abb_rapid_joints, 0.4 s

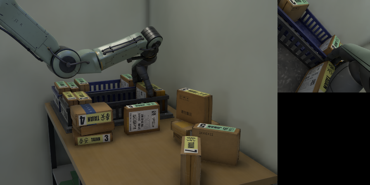R joints 2 37 69 37 -91 -82, 731 105 105, 19 -1 -98, 13 99 2, 115, tips 21 -14 146, 28 131 145, 6 128 149, -16 126 145. Torso joints 617. Base. Camera -23 -1221 521, 46 84 -27, 88 -48 -1
MoveAbsJ [1.7,36.8,69.0,36.8,-90.6,-82.3], vmax, fine, tool0;
g_MoveTo 115.2;
Set_thumb [21.3,-13.8,146.0];
Set_index [27.8,130.9,145.0];
Set_middle [5.9,128.2,149.4];
Set_ring [-16.1,125.9,145.2];
Set_torso [617.1];
Set_base [0.0,0.0,0.0];

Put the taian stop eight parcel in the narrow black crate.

MoveAbsJ [1.8,36.9,69.3,36.8,-91.0,-82.2], vmax, fine, tool0;
Set_thumb [21.8,-15.3,144.9];
Set_index [27.3,132.0,143.6];
Set_middle [5.9,129.2,149.4];
Set_ring [-16.1,128.3,144.2];
Set_base [0.1,0.0,0.0];
